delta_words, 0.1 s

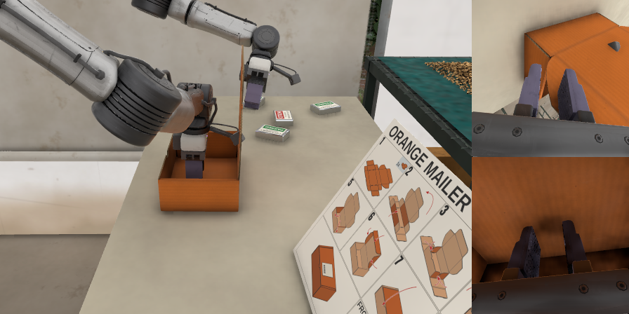R -93 506 923, -3 100 0, -1 0 -100, 30. L 45 402 1103, -21 73 -65, -1 -67 -74, 23. Base. Camera 539, 0 46 89, 100 -1 0

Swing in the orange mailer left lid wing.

R right 0 L left 1 down 1 near 1 B500500500
